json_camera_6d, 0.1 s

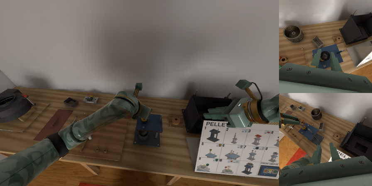R 283 82 428, -40 22 89, 79 -42 46, 27. L 26 83 526, 36 21 91, 83 38 -42, 29. Base. Camera 698, 0 -74 -67
{"right": {"position": [0.283, 0.082, 0.428], "rotation": [-0.470, -0.883, 0.005, 0.786, -0.416, 0.457], "gripper": 0.027}, "left": {"position": [0.026, 0.083, 0.526], "rotation": [0.433, -0.901, 0.041, 0.826, 0.378, -0.419], "gripper": 0.029}, "base": [0.000, 0.000, 0.000]}

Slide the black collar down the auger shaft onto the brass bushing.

{"right": {"position": [0.283, 0.082, 0.428], "rotation": [-0.470, -0.883, 0.005, 0.786, -0.416, 0.457], "gripper": 0.027}, "left": {"position": [0.025, 0.092, 0.535], "rotation": [0.433, -0.900, 0.041, 0.826, 0.378, -0.419], "gripper": 0.025}, "base": [0.000, 0.000, 0.000]}
